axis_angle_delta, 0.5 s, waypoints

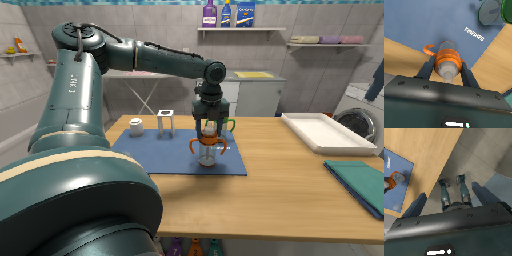R 415 -4 369, 0 0 -100, 0 -100 0, 110. L 427 366 140, 1 0 -100, 86 -51 1, 60. Base. Head 49 31. Camera 87 67 433, 57 65 -51, 75 -66 0

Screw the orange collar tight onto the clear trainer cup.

right position: 0.2 0.0 0.0; rotation: -0.53 0.85 0.00 0.1
left position: -0.2 0.0 -1.4; rotation: 0.00 0.01 -1.00 57.5; gripper: 5.1
base: 0.0 0.0 0.0
